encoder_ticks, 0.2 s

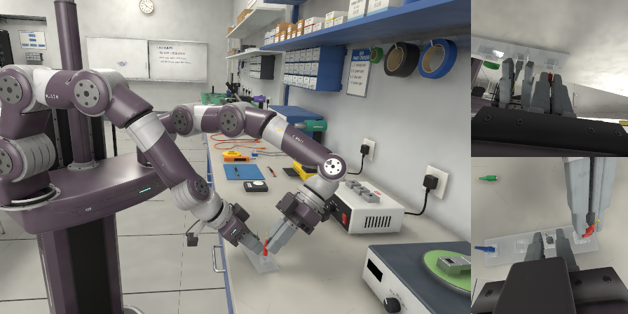R joints -28 19 58 67 104 22 -127, 504 133 28, 38 61 -70, 85 -53 0, 22. L joints 5 69 2 44 -149 -91 46, 555 119 54, -33 -55 -77, 85 -53 1, 8. Torso joints 658. Camera 835 -402 440, -58 76 -29, 79 61 4
1735,2264,2710,2806,3231,2295,600,22,2107,2829,2069,2551,352,1012,2574,8,658

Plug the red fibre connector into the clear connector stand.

1735,2272,2703,2807,3225,2295,607,16,2109,2833,2070,2549,351,1013,2571,0,658
